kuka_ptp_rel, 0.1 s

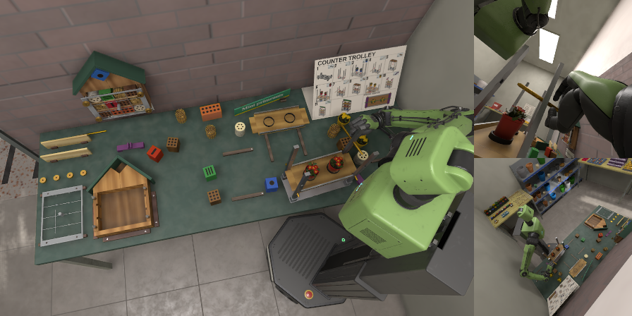R joints -44 58 86 89 45, 234 -297 261, 39 87 -31, 20 25 95, 8, tips 17 30 106, 18 64 108, 7 43 74, -9 40 67. Torso joints 802. Base. Camera 235 401 1381, 24 -30 -92, -79 -61 -1

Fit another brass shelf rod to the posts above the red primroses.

PTP_REL {A1 -0.48, A2 1.17, A3 0.56, A4 -1.13, A5 0.54}
GRIP(8.3)
